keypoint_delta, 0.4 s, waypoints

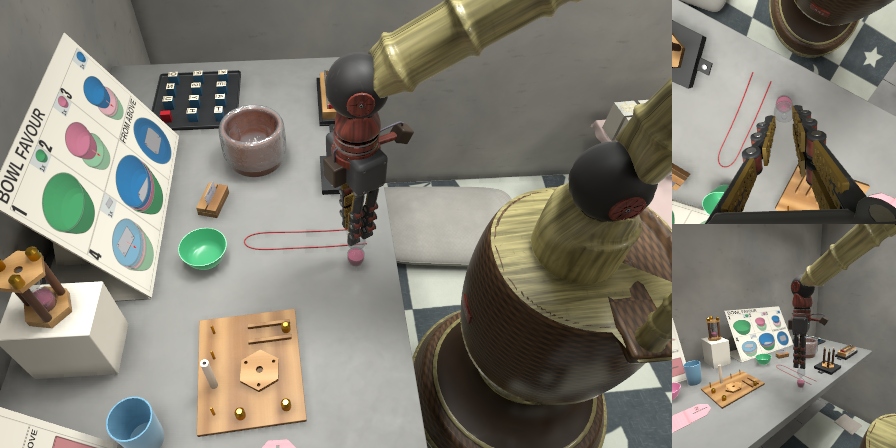R 28 692 569, 1 100 0, 54 0 -84, 23. Camera 801, 0 77 64, 100 0 0

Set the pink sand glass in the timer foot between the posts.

R500509500500501500500501500
